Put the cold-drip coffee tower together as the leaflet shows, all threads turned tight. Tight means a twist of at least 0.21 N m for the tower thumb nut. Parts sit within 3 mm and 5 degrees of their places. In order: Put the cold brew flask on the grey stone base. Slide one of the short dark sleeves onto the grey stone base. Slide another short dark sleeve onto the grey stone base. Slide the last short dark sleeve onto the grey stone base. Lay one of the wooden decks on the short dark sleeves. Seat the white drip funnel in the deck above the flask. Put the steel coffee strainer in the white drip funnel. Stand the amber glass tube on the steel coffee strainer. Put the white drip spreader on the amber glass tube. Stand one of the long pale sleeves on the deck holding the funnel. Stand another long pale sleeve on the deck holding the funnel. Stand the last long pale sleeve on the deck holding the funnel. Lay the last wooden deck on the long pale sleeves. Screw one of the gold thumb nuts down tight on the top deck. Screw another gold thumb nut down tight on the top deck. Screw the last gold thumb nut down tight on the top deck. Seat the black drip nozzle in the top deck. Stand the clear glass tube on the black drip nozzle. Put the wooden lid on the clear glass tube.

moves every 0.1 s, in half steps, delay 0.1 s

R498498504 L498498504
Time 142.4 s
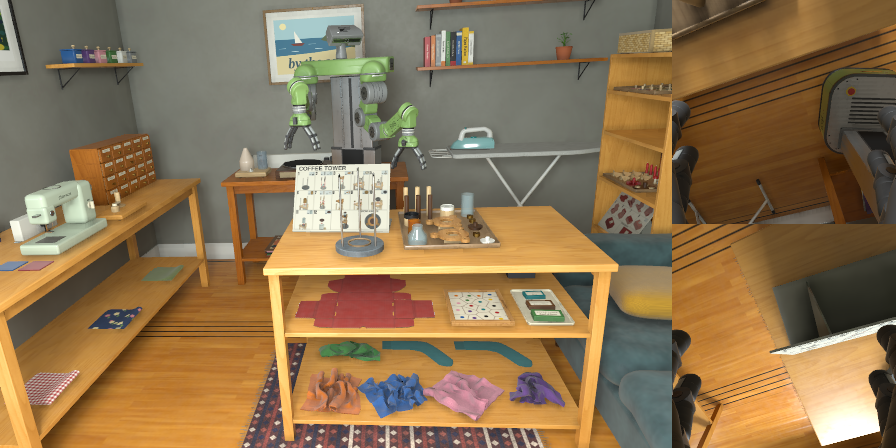C518 R454583805500600500590500457126t518426647i518574647m482574647r482426647e454539880 L577618835500600500410500543126t518574647i518426647m482426647r482574647e549583902

R498494504 L498494504
R500482504e501484498 L499482502e501484498
R500466504e501468498 L499464502e502468496
R500450504e499454497 L499450502e501458498
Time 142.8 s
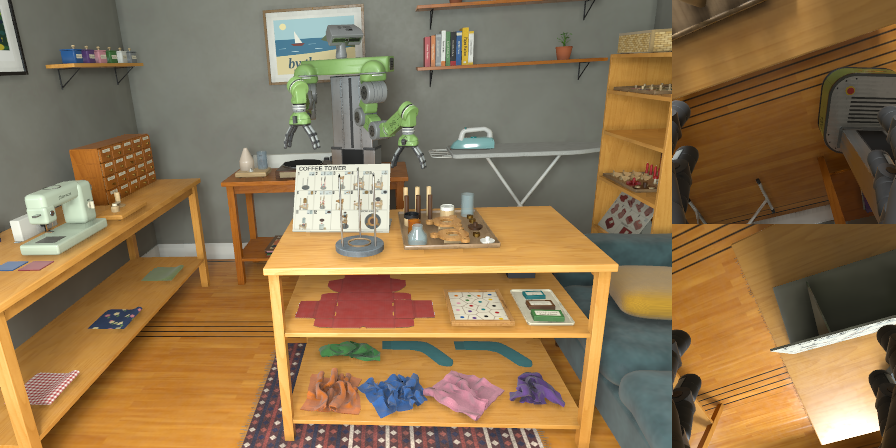C518 R454581805500600500590500457126t518426647i518574647m482574647r482426647e454538880 L577615835500600500410500543126t518574647i518426647m482426647r482574647e549581902

R498446506e499450497 L500446504e501456498
R498446506e499448497 L500446504e500456500
R498450504e499450497 L498450504e501456498
R498452504e501452498 L498450504e501454498
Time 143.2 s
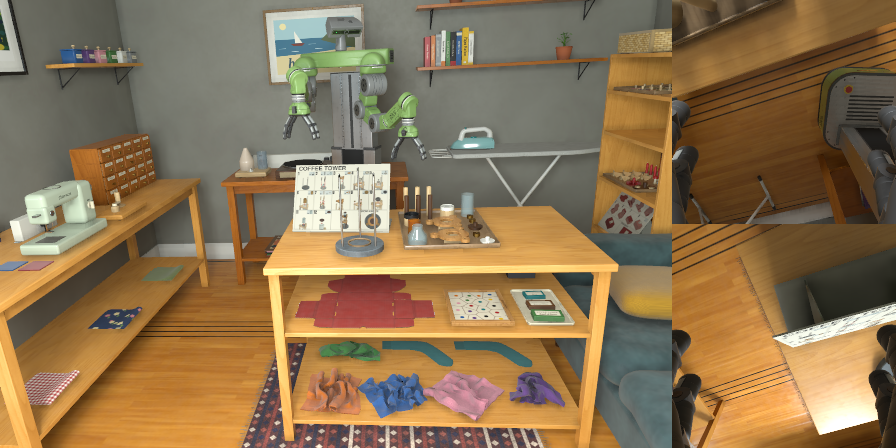C518 R454570805500600500590500457126t518426647i518574647m482574647r482426647e454528880 L577605835500600499410501543126t518574647i518426647m482426647r482574647e549572902

R500452504e501452498 L499450502e501454498
R500454504e500454500 L499452502e501454498
R500462504e500462500 L498462504e501458498
R498478504e498478499 L498476504e500474500
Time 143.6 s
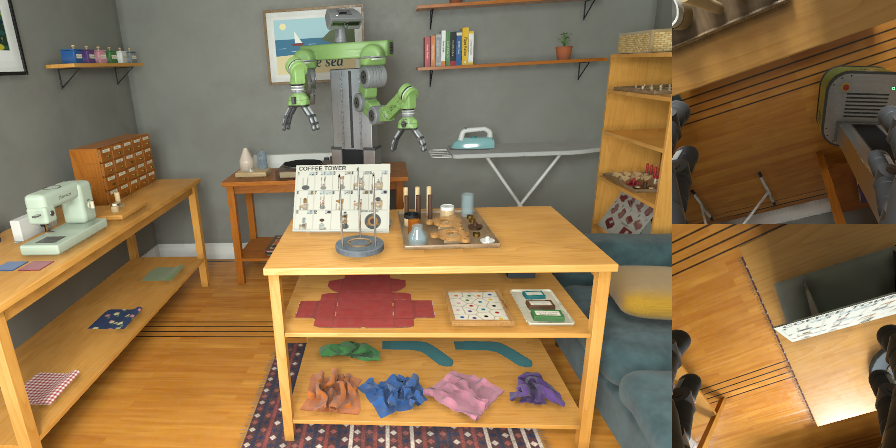C518 R454561805500600500590500457126t518426647i518574647m482574647r482426647e454518880 L577595835500600500410500543126t518574647i518426647m482426647r482574647e549562902

hold
hold
hold
hold
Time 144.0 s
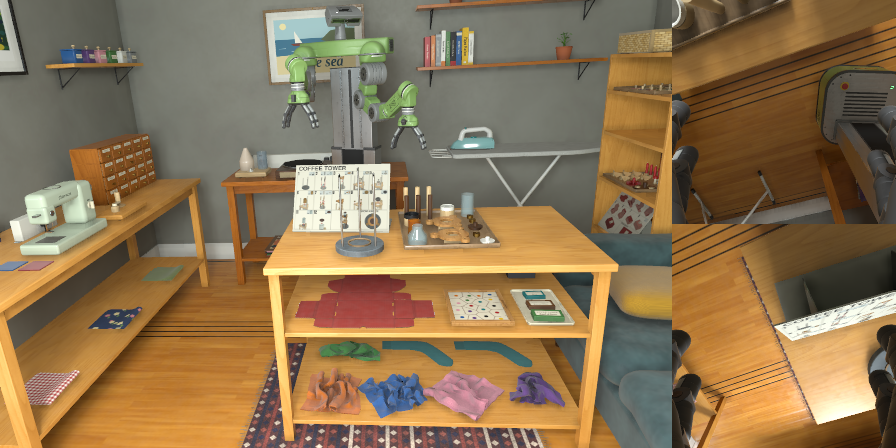C518 R454559805500600500590500457126t518426647i518574647m482574647r482426647e454515880 L577594835500600500410500543126t518574647i518426647m482426647r482574647e549559902

hold
E493500
E473500
E444500
E411501
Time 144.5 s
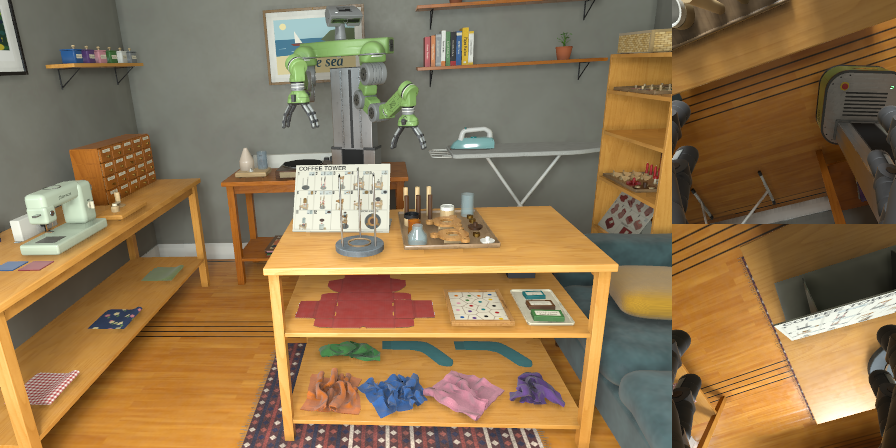C518 R454559805500600500590500457126t518426647i518574647m482574647r482426647e454515880 L577593835500600500410500543126t518574647i518426647m482426647r482574647e549559902

E381501
E357501
E341501
E333501
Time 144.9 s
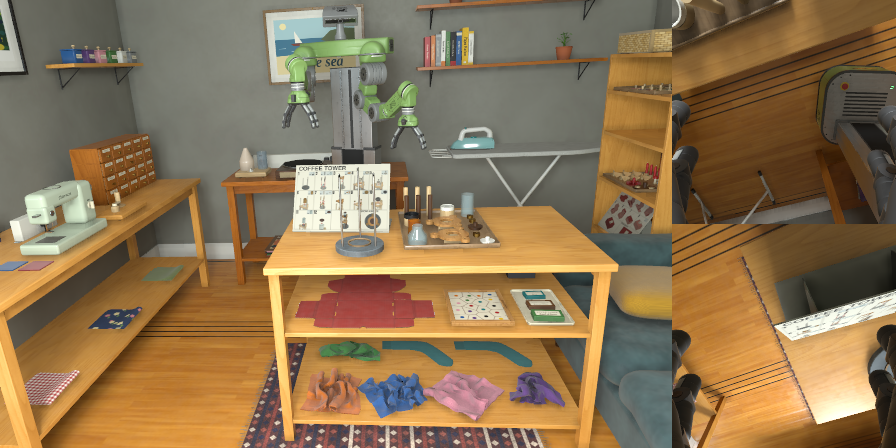C518 R454559804500600500590500457126t518426647i518574647m482574647r482426647e454515880 L577594835500600500410500543126t518574647i518426647m482426647r482574647e549559902

R499498506 E334501
E345501
E365501
E391500
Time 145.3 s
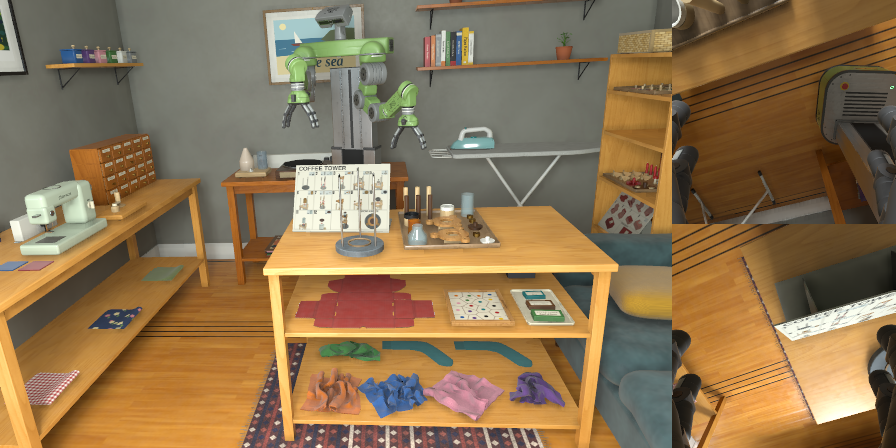C518 R454559805500600500590500457126t518426647i518574647m482574647r482426647e454515880 L577593835500600500410500543126t518574647i518426647m482426647r482574647e549559902

E424500
hold
hold
hold
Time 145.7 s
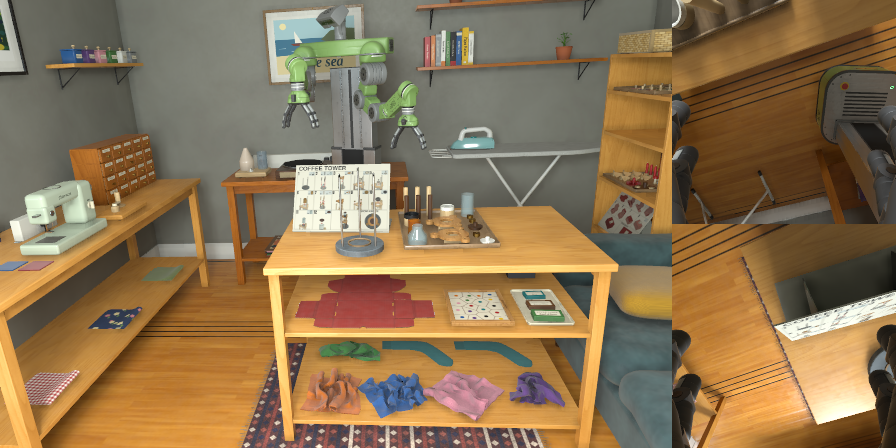C518 R454559805500600500590500457126t518426647i518574647m482574647r482426647e454515880 L577593835500600500410500543126t518574647i518426647m482426647r482574647e549559902

hold
hold
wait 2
B500499501
B501496504
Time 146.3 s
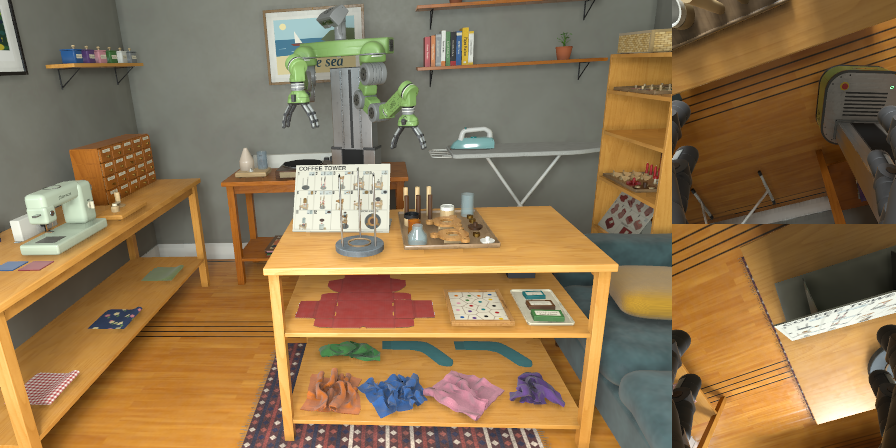C518 R454559805500600500590500457126t518426647i518574647m482574647r482426647e454515880 L577593835500600500410500543126t518574647i518426647m482426647r482574647e549559902

B503491509
B505485515
B507480521
B508474527
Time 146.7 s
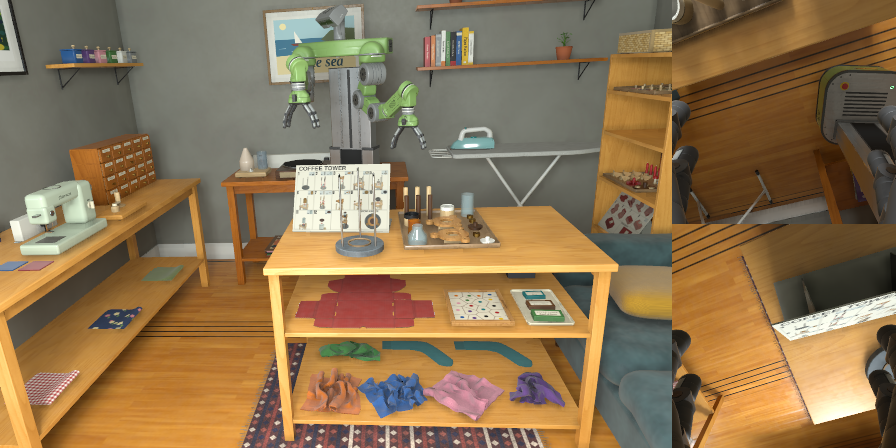C518 R455559804500600500591500459126t518426647i518574647m482574647r482426647e452515879 L577594837500600500409500541126t518574647i518426647m482426647r482574647e547559903

B510469532
B512464537
B515459542
B516455547
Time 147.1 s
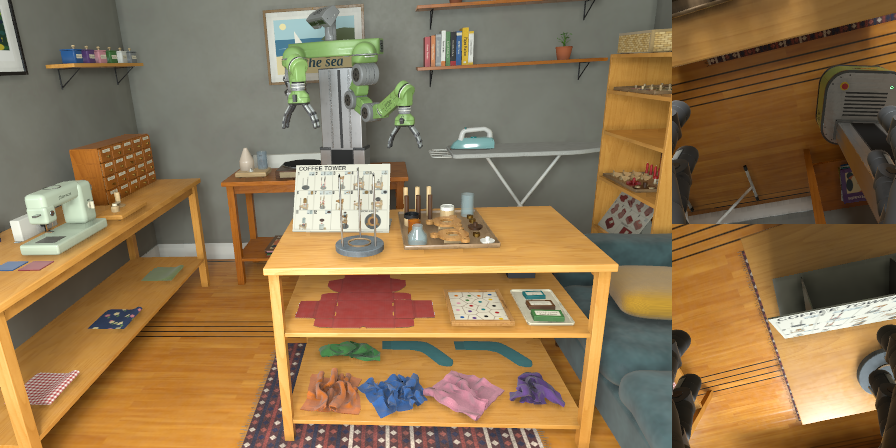C518 R454559801500600500594500467126t518426647i518574647m482574647r482426647e446515876 L574593845500600500405500533126t518574647i518426647m482426647r482574647e538558909

B518451552
B519447556
B521442560
B522439563
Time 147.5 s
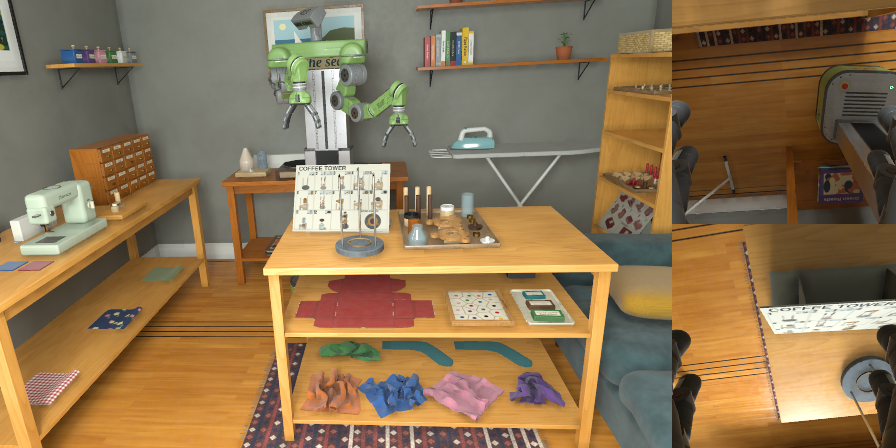C518 R456559797500600500598500481126t518426647i518574647m482574647r482426647e437515869 L568594857500600500402500519126t518574647i518426647m482426647r482574647e524559915

B524436567
B525434569
B526432572
B526431573
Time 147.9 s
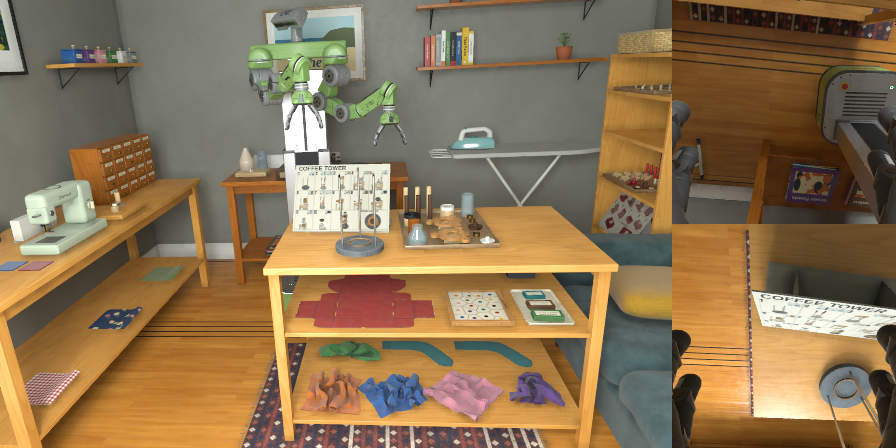C518 R459559792500600500600500500126t518426647i518574647m482574647r482426647e427515859 L557593872500600500400500500126t518574647i518426647m482426647r482574647e503559920

B527428576
B528427576
B529426578
L496498500 B528426578
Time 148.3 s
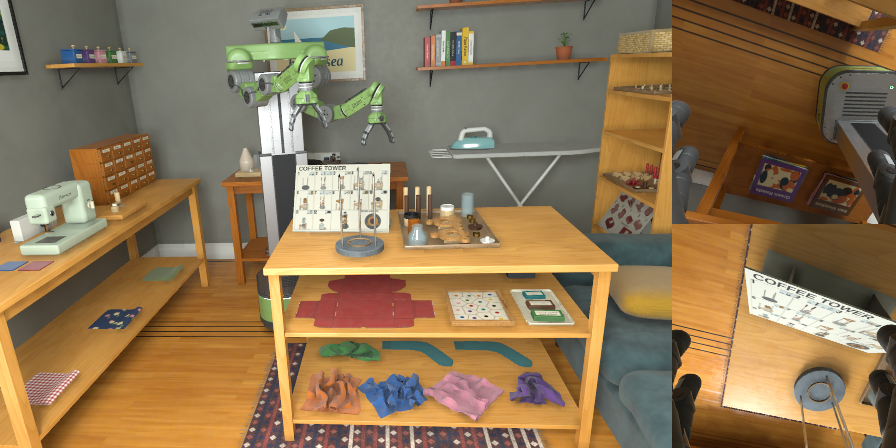C518 R464559786500600500598500521126t518426647i518574647m482574647r482426647e418515846 L543594886500600500402500479126t518574647i518426647m482426647r482574647e480559921

B528427577
B528427577
B528428576
B527429574
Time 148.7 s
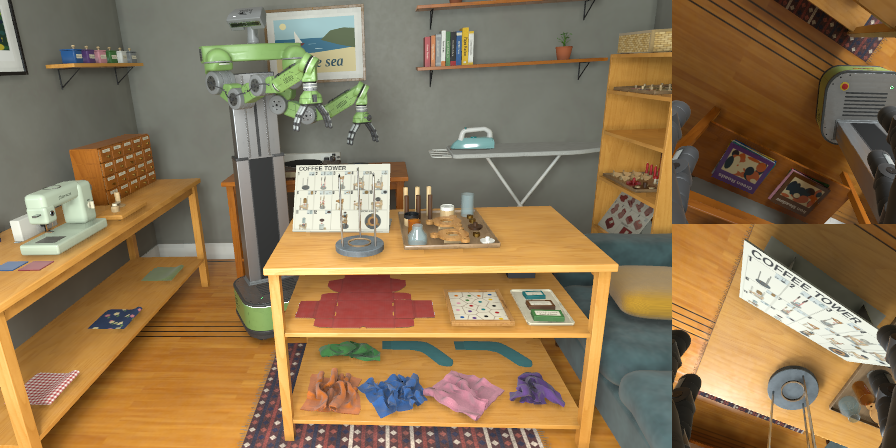C518 R469559782500600500591500542126t518426647i518574647m482574647r482426647e412515830 L524593896500600500409500458126t518574647i518426647m482426647r482574647e456559917

B526432572
B525433570
B524436567
B523438565
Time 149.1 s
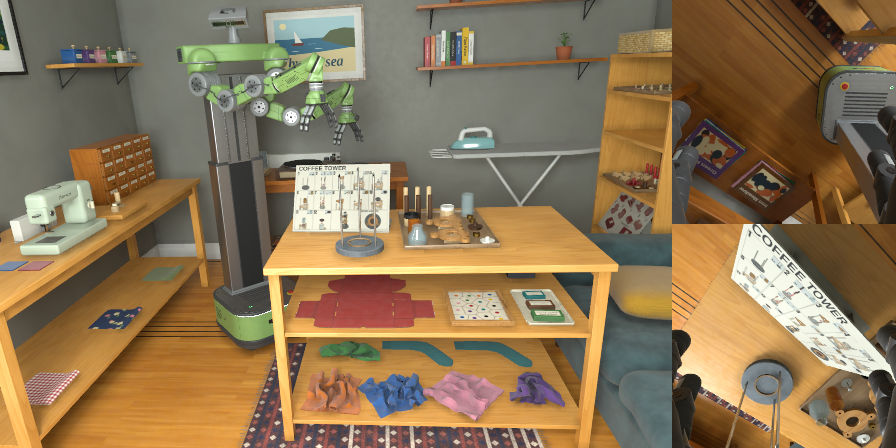C518 R475559779500600500580500560126t518426647i518574647m482574647r482426647e410515814 L506593902500600500420500440126t518574647i518426647m482426647r482574647e434559908

B521443561
B519446557
B518450552
B516454548
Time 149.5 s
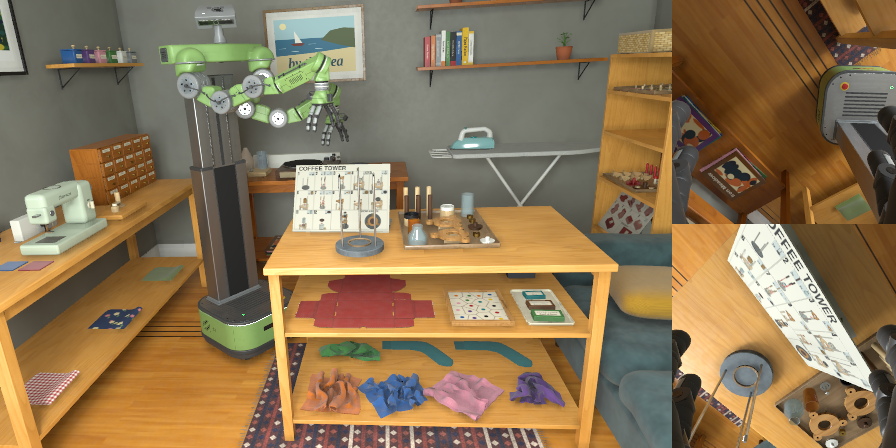C518 R481559777500600500568500573126t518426647i518574647m482574647r482426647e410515800 L489593904500600500432500427126t518574647i518426647m482426647r482574647e417559898

B515458544
B513463539
B511468533
B509473527
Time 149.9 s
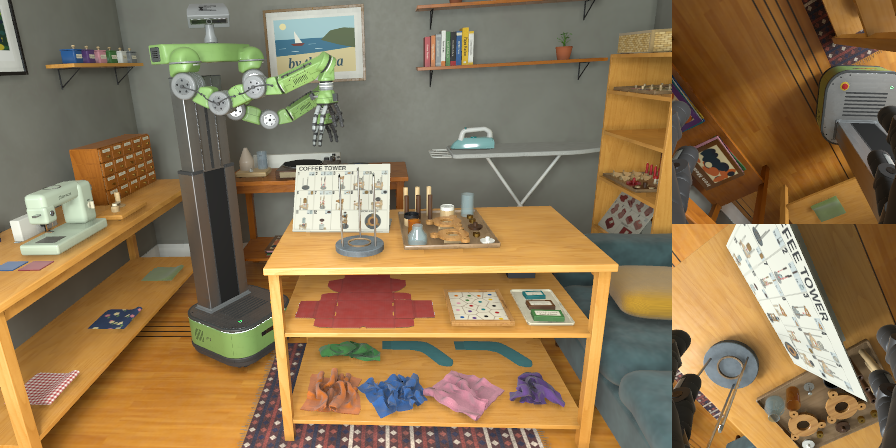C518 R486559777500600500558500581126t518426647i518574647m482574647r482426647e412515791 L477593904500600500442500418126t518574647i518426647m482426647r482574647e407559888

B508476520
B507482515
B505489510
B503496505
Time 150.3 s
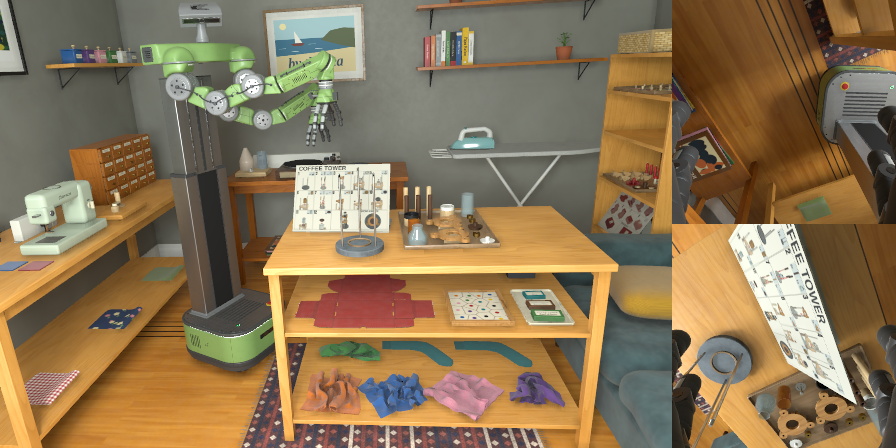C518 R485558777500600500552500585126t518426647i518574647m482574647r482426647e413515786 L468592903501600500448501415126t518574647i518426647m482426647r482574647e402559883

B502498503
B501495505
B502488508
B502481512
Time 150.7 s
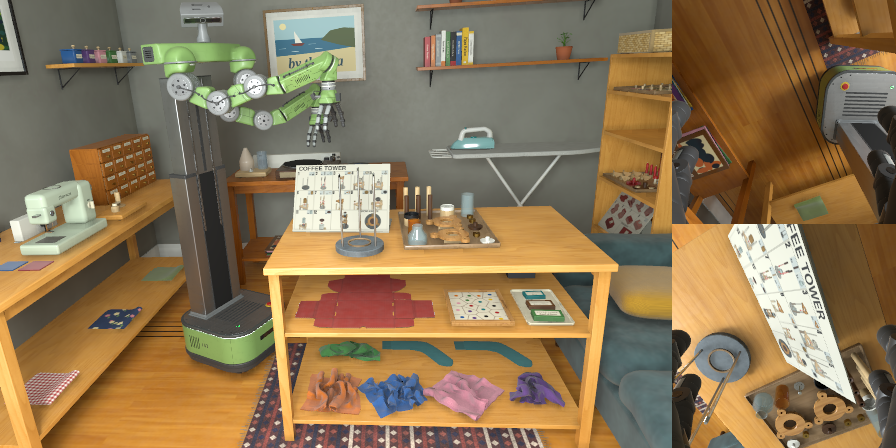C518 R488559777500600500551500586126t518426647i518574647m482574647r482426647e414515784 L469593903500600500449500414126t518574647i518426647m482426647r482574647e401559881

B503474515
B503467519
B504461523
B504455526
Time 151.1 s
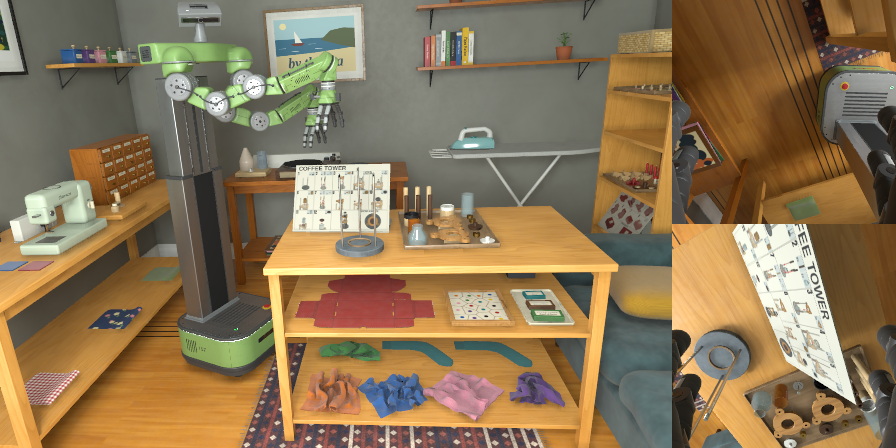C518 R487559774500600500548501588126t518426647i518574647m482574647r482426647e412515778 L464594899500600500452500412126t518574647i518426647m482426647r482574647e395559874

B504451529
B505446531
B506442534
B507438536
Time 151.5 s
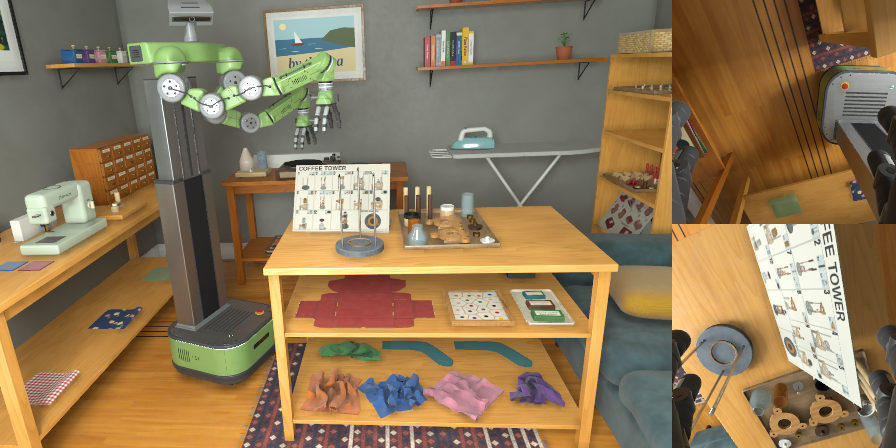C518 R484559767500600500541500591126t518426647i518574647m482574647r482426647e409515765 L450593890500600500459500409126t518574647i518426647m482426647r482574647e384559860

B508434538
B509432539
B510429541
B510428542
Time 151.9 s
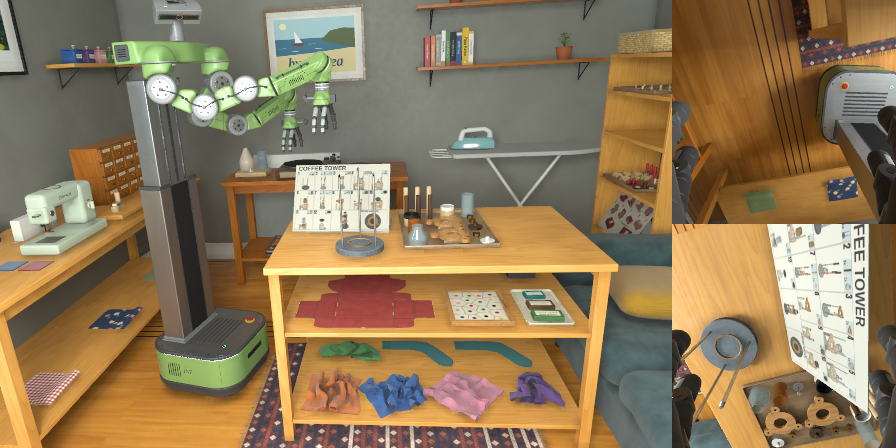C518 R481559758500600500531500595126t518426647i518574647m482574647r482426647e407515748 L435594876500600500469500405126t518574647i518426647m482426647r482574647e372559839

B510426542
B510427542
B510426543
B510426543
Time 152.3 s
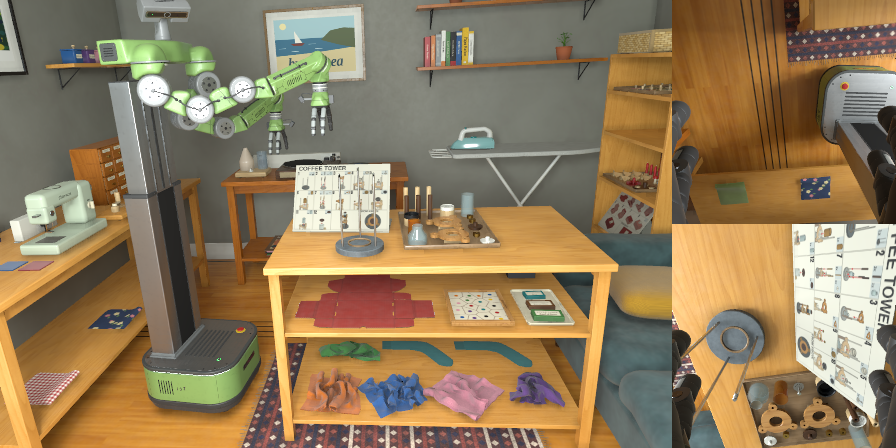C518 R479559746500600500519500598126t518426647i518574647m482574647r482426647e407515728 L419593858500600500481500402126t518574647i518426647m482426647r482574647e362559815

B510427542
B510429541
B509431540
B508434538
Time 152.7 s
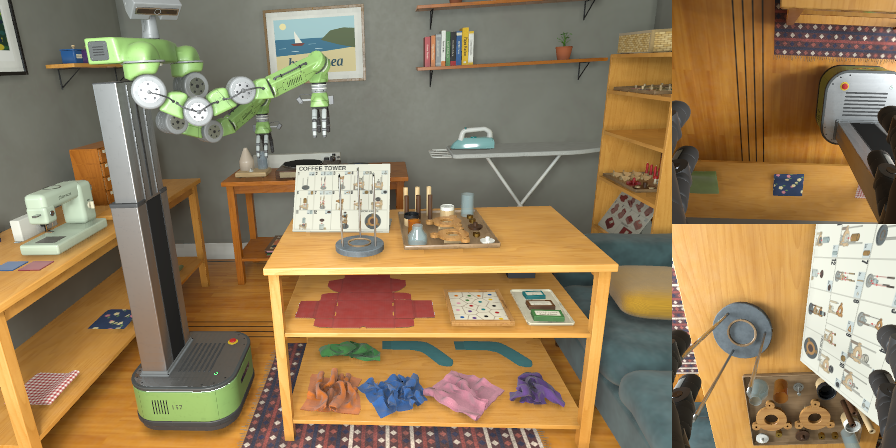C518 R479559735500600500507500600126t518426647i518574647m482574647r482426647e409515709 L406593839500600500493500400126t518574647i518426647m482426647r482574647e354559789

B508437537
B508441535
B507445532
B506450529
